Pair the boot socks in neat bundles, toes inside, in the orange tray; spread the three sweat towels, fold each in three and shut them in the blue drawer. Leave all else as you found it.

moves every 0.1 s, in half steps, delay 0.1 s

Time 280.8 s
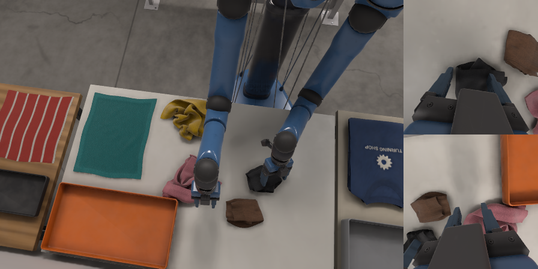C571 R496776277497594466400500507048e511757367 L564795301498592460405486472080e606777383

hold
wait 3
L500502500500500500493
L498502499498500500500
L493502498499502502500
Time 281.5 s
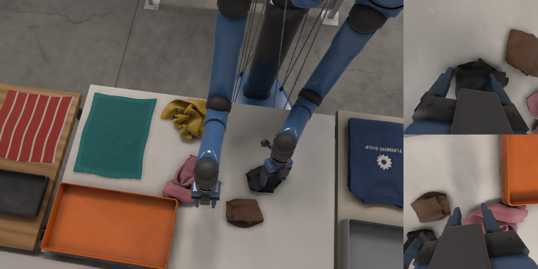C571 R496776277497594466400500507048e511757367 L564795301498592460405486472080e606777383

L491500496499502504500
L491502496499502504493
L491502496497502505500
L491500496498502507493
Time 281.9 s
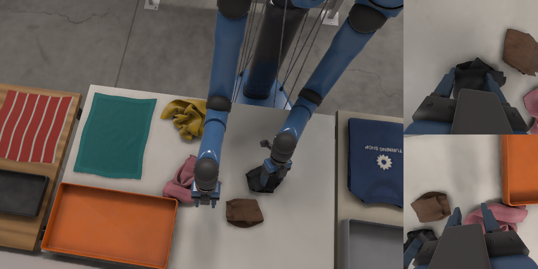C571 R496776277497594466400500507048e511757367 L562796300494591459405482473066e606777383

L491500496498504507500
L491502498498504507493
L491500498496504509500
L491500496495504512493
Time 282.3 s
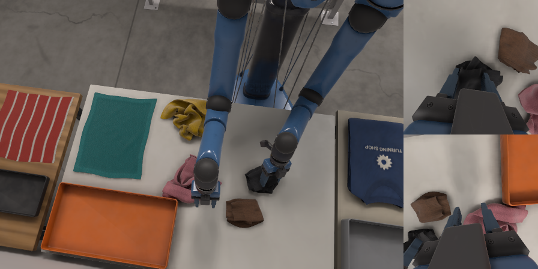C571 R496776277497594466400500507048e511757367 L560795299488590457406476476052e607778384

L491500496494506516500
L491500496494508518493
L491502496493510522500
L491500498492512525493
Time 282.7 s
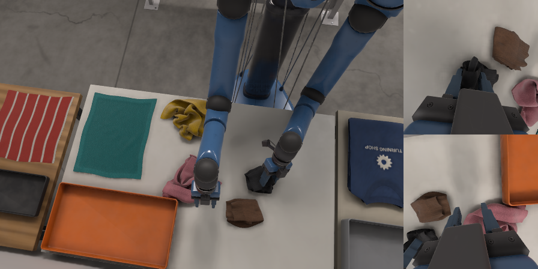C571 R496776277498594466400500507048e511757367 L557795298475585454409463483039e612780387

L496500499494508516500
L500500498498502507493
L498500500
L498500500500500500493
